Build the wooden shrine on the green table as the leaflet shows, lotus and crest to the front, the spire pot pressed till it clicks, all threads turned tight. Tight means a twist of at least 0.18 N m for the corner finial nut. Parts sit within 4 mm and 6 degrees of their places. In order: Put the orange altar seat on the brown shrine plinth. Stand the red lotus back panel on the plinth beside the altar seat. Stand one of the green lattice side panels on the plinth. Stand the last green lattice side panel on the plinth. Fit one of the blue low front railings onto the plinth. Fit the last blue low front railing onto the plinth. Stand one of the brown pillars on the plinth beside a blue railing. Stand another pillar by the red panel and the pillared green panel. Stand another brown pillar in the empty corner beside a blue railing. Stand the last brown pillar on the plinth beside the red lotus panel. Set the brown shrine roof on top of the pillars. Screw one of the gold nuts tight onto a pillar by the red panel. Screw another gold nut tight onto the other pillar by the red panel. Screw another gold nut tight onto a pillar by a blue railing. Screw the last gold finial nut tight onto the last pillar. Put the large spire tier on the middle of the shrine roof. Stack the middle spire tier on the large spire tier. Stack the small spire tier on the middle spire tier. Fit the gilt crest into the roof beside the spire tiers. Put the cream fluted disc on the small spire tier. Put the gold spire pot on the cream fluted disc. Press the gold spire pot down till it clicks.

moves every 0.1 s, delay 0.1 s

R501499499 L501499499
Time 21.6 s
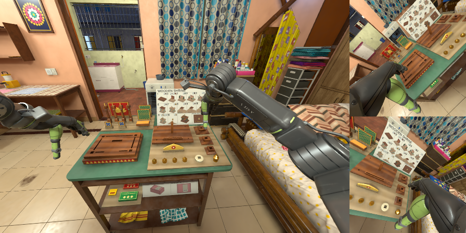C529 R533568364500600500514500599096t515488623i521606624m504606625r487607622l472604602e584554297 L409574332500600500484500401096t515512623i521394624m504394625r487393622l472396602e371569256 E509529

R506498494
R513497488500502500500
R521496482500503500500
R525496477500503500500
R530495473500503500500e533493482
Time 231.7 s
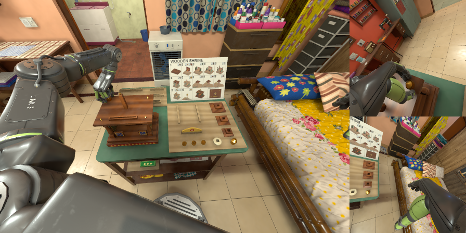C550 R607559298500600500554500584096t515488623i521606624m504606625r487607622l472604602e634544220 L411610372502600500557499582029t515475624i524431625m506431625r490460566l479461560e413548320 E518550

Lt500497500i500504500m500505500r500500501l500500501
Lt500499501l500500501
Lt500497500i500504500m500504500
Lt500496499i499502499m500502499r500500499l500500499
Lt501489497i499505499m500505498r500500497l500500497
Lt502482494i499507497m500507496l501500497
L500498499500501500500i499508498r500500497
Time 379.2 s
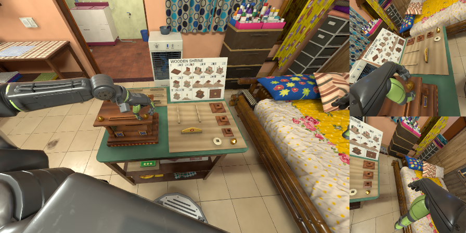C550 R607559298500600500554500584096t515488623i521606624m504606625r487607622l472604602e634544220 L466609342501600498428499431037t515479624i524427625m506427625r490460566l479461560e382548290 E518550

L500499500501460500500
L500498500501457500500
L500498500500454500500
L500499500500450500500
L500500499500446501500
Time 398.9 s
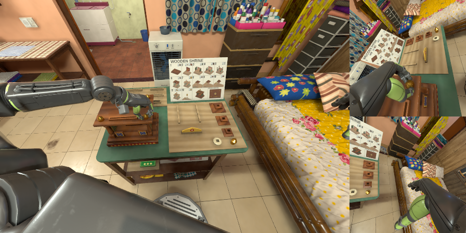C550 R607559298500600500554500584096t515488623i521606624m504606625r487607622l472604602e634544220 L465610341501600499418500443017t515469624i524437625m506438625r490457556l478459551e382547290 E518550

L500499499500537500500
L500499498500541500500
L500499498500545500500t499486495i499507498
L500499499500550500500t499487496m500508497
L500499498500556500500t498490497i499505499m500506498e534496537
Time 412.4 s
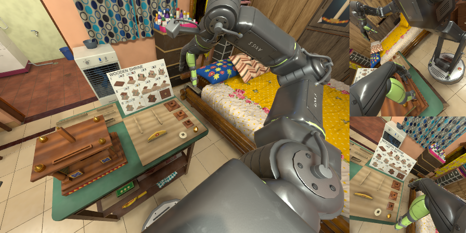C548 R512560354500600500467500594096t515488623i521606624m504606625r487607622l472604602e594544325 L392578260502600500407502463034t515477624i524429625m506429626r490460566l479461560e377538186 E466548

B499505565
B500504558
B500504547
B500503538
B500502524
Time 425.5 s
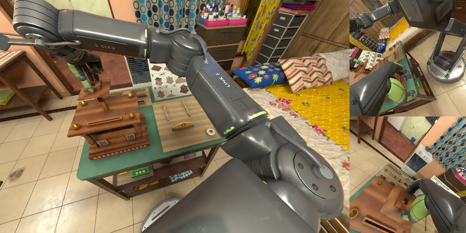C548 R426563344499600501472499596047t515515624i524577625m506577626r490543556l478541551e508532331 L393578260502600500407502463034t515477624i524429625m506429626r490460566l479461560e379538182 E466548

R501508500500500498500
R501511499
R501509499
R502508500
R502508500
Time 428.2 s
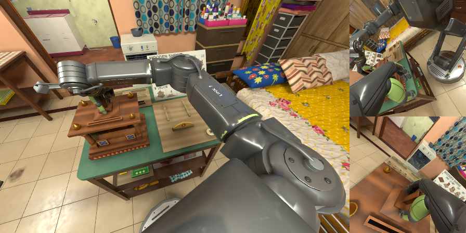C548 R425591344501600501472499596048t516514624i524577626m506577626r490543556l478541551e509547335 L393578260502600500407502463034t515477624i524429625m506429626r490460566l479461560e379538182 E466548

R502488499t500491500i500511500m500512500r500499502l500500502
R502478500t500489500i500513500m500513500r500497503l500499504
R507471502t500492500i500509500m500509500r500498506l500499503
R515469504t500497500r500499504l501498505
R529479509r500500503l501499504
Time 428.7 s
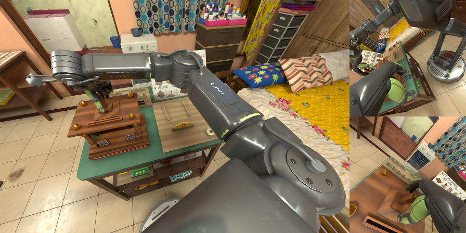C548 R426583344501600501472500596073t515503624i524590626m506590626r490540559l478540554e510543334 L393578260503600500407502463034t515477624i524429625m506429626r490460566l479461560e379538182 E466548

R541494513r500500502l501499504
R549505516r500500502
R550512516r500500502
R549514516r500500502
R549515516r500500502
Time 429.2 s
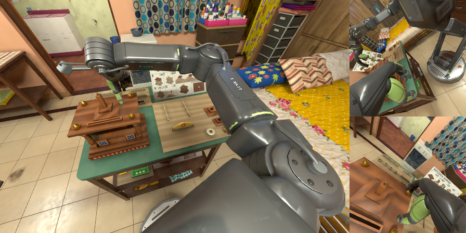C548 R447581351500600501472499596074t515502624i524591626m506591626r490540564l479539559e530543341 L393578260502600500407502463034t515477624i524429625m506429626r490460566l479461560e378538182 E466548

R549515516
R549515516
R549514516
R550514516
R550514516
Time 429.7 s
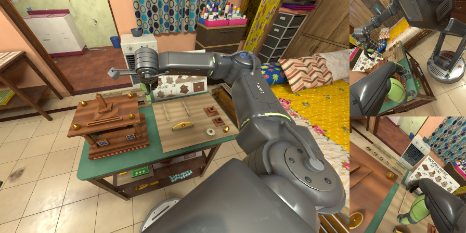C548 R472589360501600501472500596074t515502624i524591626m506591626r490540566l479539559e556548342 L392578260503600500407502463034t515477624i524429625m506429626r490460566l479461560e378538182 E466548

R549515516
R549514516
R548514515
R548514515
R549515516
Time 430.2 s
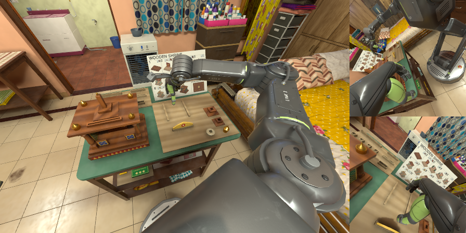C548 R498597369501600500472500596074t515502624i524591626m506591626r490540566l479539559e582553333 L392578260502600500407502463034t515477624i524429625m506429626r490460566l479461560e378538182 E466548

R549514516
R548514515500500501500
R549514516
R549514516
R548514515
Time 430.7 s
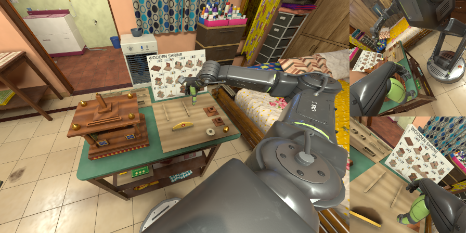C548 R524606378500600500472500596074t515502624i524591626m506591626r490540566l479539559e600554320 L392578260502600500407502463034t515477624i524429625m506429626r490460566l479461560e378538182 E466548

R548514515
R548514515
R547515515
R542519513
R535524511
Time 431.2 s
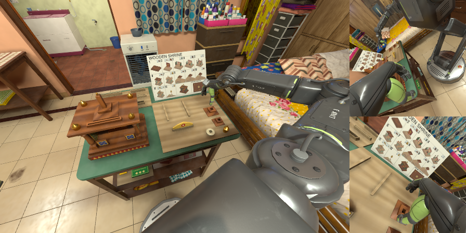C548 R549614387500600500472500596074t515502624i524591626m506591626r490540566l479539559e609553309 L392578260502600500407502463034t515477624i524429625m506429626r490460566l479461560e378538182 E466548

R524528507
R515528504
R506524502
R502517501
R500509499
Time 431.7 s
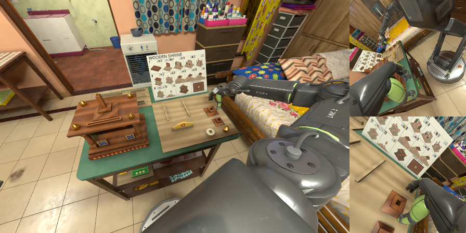C548 R561628391500600500472500596074t515502624i524591626m506591626r490540566l479539559e609553309 L392578260502600500407502463034t515477624i524429625m506429626r490460566l479461560e377538182 E466548

R500503499
hold
hold
R500499499
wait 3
R499499499
R498498499
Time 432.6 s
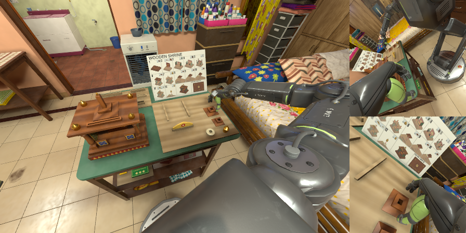C548 R561631391500600500472500596074t515502624i524591626m506591626r490540566l479539559e608554309 L392578260502600500407502463034t515477624i524429625m506429626r490460566l479461560e378538182 E466548

hold
R499498499
hold
hold
R499508498t500511500i500490500m500490500
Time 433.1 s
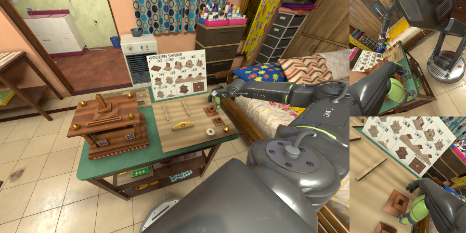C548 R560631391500600500472500596074t515502624i524591626m506591626r490540566l479539559e608554310 L392578260502600500407502463034t515477624i524429625m506429626r490460566l479461560e378538182 E466548

R498517498t500512500i500489500m500488500
R498520498t500511500i500489500m500488500
R499516499t500510500i500488500m500488500
R500509499t499509500i500495500m500494500
Rt499502500i500494500m500499500
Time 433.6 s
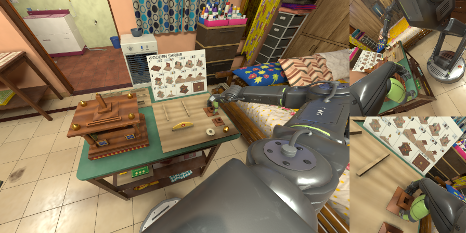C548 R560639390500600500472500596047t516515625i524577626m506577626r490540566l479539559e607555312 L392578260502600500407502463034t515477624i524429625m506429626r490460566l479461560e378538182 E466548

Rt500504499i499495499m500496498
Rt502520495i498488497m500488496r500500498l500501498
R500497500t504535489i498482495m499481493r500500497
R499487499t504540486i498480494m499481493l501500497
R496477498i498479494m499480493r500500497l501500498
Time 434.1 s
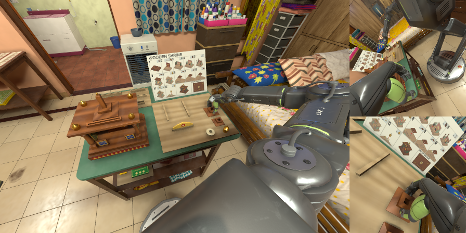C548 R560639390500600500472500596038t515519624i524572625m506572625r490540563l479540558e606555312 L392578260502600500407502463034t515477624i524429625m506429626r490460566l479461560e378538182 E466548

R488470495t503536488i498480495m499481494r500500497l501500498
R478469491t503532490i498482496m500483495l500500498
R467470488t502526493i499486497m500487496r500500497l500500498
R460473486t501519496i499489498m500490497l500500498
R455473485t501514497i499492498m499493498r499501497l500501498
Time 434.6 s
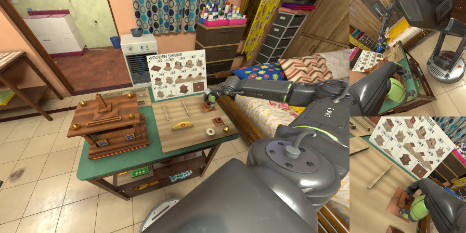C548 R549625387500600500472500596038t515519624i524572626m507572625r491540559l479540554e608554310 L392578260502600500407502463034t515477624i524429625m506429626r490460566l479461560e377538182 E466548

R454473484t501510499i499494499m500495499l500501498
R454473484t500507499i500495499m500496499l500501498
R454473484t501510499i500495499r500501499l500501499e482500520 Le500501500
R455473484t501517497i499493499m500493498r500502499e479498523
R454472484t502522495i499490498m499491497e475498524
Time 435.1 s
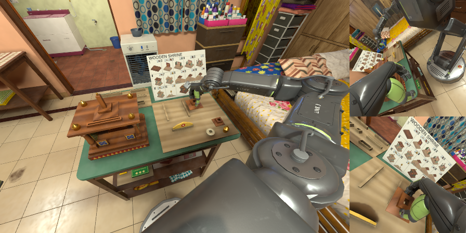C548 R525611378500600500472500596040t515517624i524572626m507572625r490541557l478541552e602555318 L392578260502600500407502463034t515477624i524429625m506429626r490460566l479461560e378538182 E466548

R454474483499500500500t502522495m499490497e472499525
R454473483l500500499e468496526
R454472484t501519496e465494525
R454472484e463492523
R456473484e461490521
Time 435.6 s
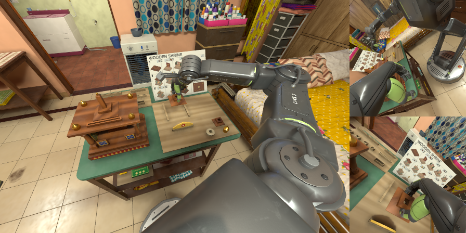C548 R500596370500600500472500596039t515518624i524572626m506572625r490543556l478541551e586553331 L392578260502600500407502463034t515477624i524429625m506429626r490460566l479461560e378538182 E466548

R455473483
R454472484
R454473484
R455473484
R456473483
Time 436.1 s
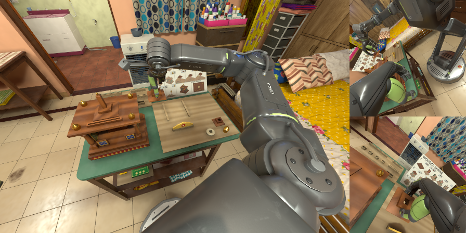C548 R476582361500600500472500596039t515518624i524572626m506572625r490543556l478541551e562547341 L392578260502600500407502463034t515477624i524429625m506429626r490460566l479461560e378538182 E466548

R456472484t501518497m500491498
R456473484
R456473484
R455473484t501517497i499491498m500492497
R455473484500500501500t501516497i499492498
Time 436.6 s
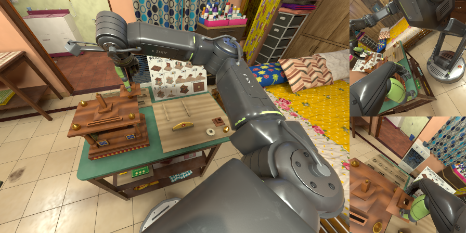C548 R451568353500600500472500596039t515518624i524572626m506572626r490543556l478541551e536538341 L392578260502600500407502463034t515477624i524429625m506429626r490460566l479461560e378538182 E466548

R457473485t501515497m500493497
R460475486m499493498
R464479486t501519496m499492498
R471492489t502522495i499490498m499491497
R479506492t502524495i499489498m500490497
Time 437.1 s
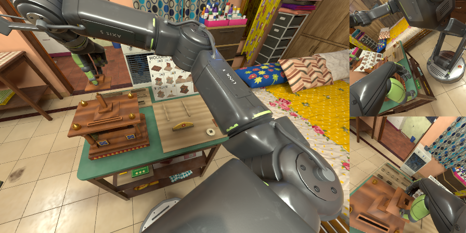C548 R429556345500600500472500596039t515518624i524572625m506572625r490543556l478541551e512529332 L393578260502600500407502463034t515477624i524429625m506429626r490460566l479461560e378538182 E466548

R489514496
R497515499t502523495
R502510500t501521496
R502504500t501519496i498490498m499490497
Rt501518497m499491498
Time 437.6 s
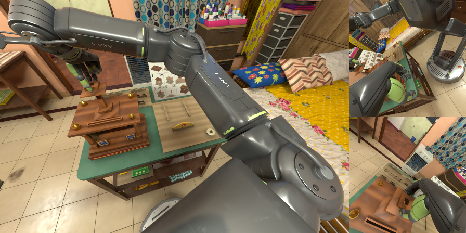C548 R425563343500600500472500596039t515518624i524572626m507572625r490543556l478541551e507531330 L393578260502600500407502463034t515477624i524429625m506429626r490460566l479461560e378538182 E466548

Rt501517497i499491498
R502499499m500492498
Rt501517497
R502500500t501516497i499492498
R501503500500499499500
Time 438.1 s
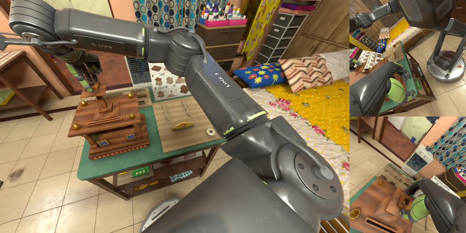C548 R425563343499600500472500596039t515518624i524571626m506572626r490543556l478541551e507532331 L393578260502600500407502463034t515477624i524429625m506429626r490460566l479461560e378538182 E466548

R501508500m500493497
R501509500500499499500t501517497
R501508500t501518496m500492497
R501507500t502521496i499490498m499491498
R502507500t502523495i499489498m499490497
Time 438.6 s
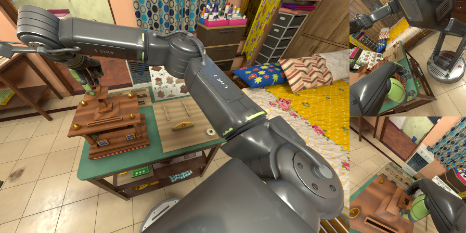C548 R424567343501600500471500596039t515518624i524572625m507572625r490543556l478541551e507533331 L393578260502600500407502463034t515477624i524429625m506429626r490460566l479461560e378538182 E466548

R502507500t502523495m499489497
R502506500
R501503499t502521496m500490497
R501501499t502520496i499490498
Rt501519496m500491497
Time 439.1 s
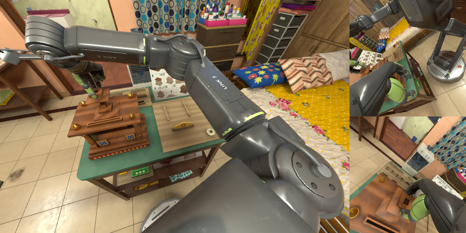C548 R424571344501600500471500596039t515518624i524572626m506572625r490543556l478541551e507535332 L393578260502600500407502463034t515477624i524429625m506429626r490460566l479461560e378538182 E466548

hold
R501500499t501517497i499491498m500492498
R501509499
R501518499t502517497
R501524499t502518497
R501524500
